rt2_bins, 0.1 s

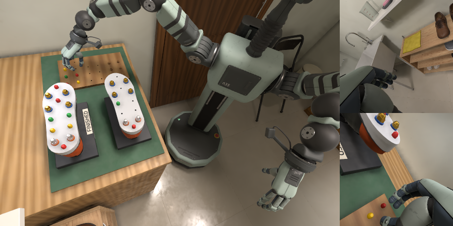R 344 -685 138, 0 0 -100, 89 -45 -1, 24, tips 13 21 105, 20 58 106, 6 58 105, -8 34 55. L 545 136 249, 0 0 -100, -100 0 0, 81, tips 13 10 103, 18 -89 104, 3 -89 105, -11 -90 102. Base. Camera 750 -158 737, -53 -8 -84, -38 91 15

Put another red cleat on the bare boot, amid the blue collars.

0 123 117 115 128 126 129 180 128 128 128 128 128 128 128 128 128 128 128 128 128 128 128 128 128 128 0 128 128 128 128 128 128 128 128 128 128 128 128 128 128 128
